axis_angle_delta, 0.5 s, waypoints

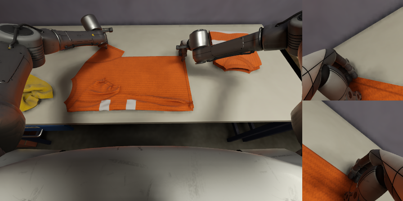R 745 -197 845, 2 0 -100, 100 3 2, 30, tips 15 28 134, 25 74 135, 7 74 135, -11 74 131. L 861 308 844, 2 0 -100, -97 -25 -2, 30, tips 15 -27 134, 25 -74 135, 7 -74 135, -11 -74 131. Base. Head 0 62. Camera 122 0 1429, 46 0 -89, 0 -100 0

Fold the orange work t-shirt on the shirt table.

right position: 0.0 0.0 -0.9; rotation: 0.33 -0.72 0.60 0.1; gripper: 3.0; thumb: 0.0 0.0 0.0; index: 0.0 0.0 0.0; middle: 0.0 0.0 0.0
left position: 0.0 0.0 -0.9; gripper: 3.1; thumb: 0.0 0.0 0.0; index: 0.0 0.0 0.0; middle: 0.0 0.0 0.0; ring: 0.0 0.0 0.0
base: 0.0 0.0 0.0
